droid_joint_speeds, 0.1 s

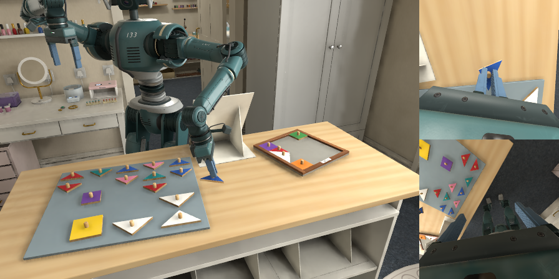R joints 119 10 -91 83 -62 97 -105, 416 18 405, 0 0 -100, 0 -100 0, 110. L joints 87 82 -113 87 -103 72 125, 359 578 75, -11 23 -97, 90 43 0, 11. Torso joints 483. Base. Camera 1074 1006 613, -76 -47 -45, -51 86 -4

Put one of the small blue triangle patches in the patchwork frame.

[0.00, 0.00, 0.00, 0.00, 0.00, 0.00, -0.01, 0.00, -0.07, 0.32, 0.10, -0.38, 0.11, -0.30, -1.39, 1.00, 0.000, 0.000, 0.000, 0.00]
